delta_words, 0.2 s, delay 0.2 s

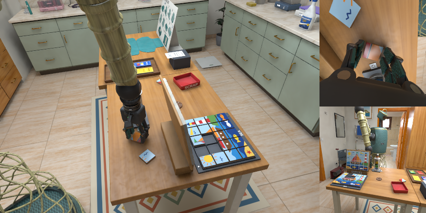R -128 624 587, 0 100 0, -92 0 40, 55. Base. Camera 653, -4 63 77, 100 6 0

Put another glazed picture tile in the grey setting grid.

R down 4 tipaway 0 B500500500
